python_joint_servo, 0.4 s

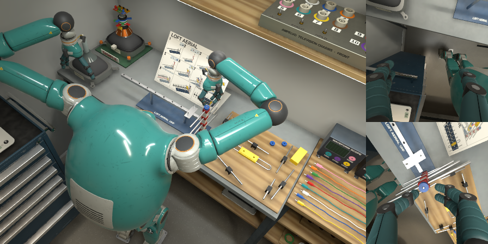R joints 105 68 -73 113 106 -91 103, 418 -167 246, 0 1 -100, 83 -55 0, 31, tips 0 -25 146, 12 24 147, -12 23 147. L joints 93 130 -51 135 -50 100 -55, 215 377 333, 0 0 -100, 0 -100 0, 126, tips 0 75 145, 12 -74 147, -12 -74 147. Torso joints 466. Base. Camera -432 -409 1186, 57 24 -78, 46 -89 6
right.servo_j([1.839, 1.183, -1.274, 1.974, 1.852, -1.590, 1.791])
right.gripper.move(0.031)
right.move_thumb(0.000, -0.025, 0.146)
right.move_index(0.012, 0.024, 0.147)
right.move_middle(-0.012, 0.023, 0.147)
left.servo_j([1.630, 2.269, -0.888, 2.360, -0.874, 1.738, -0.959])
left.gripper.move(0.126)
left.move_thumb(0.000, 0.075, 0.145)
left.move_index(0.012, -0.074, 0.147)
left.move_middle(-0.012, -0.074, 0.147)
torso.move(0.466)
base.move(0.000, 0.000, 0.000)

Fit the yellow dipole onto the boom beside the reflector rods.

right.servo_j([1.836, 1.188, -1.273, 1.973, 1.851, -1.590, 1.776])
right.gripper.move(0.032)
right.move_middle(-0.012, 0.024, 0.147)
left.servo_j([1.631, 2.264, -0.879, 2.364, -0.869, 1.741, -0.946])
base.move(-0.001, -0.004, -0.004)
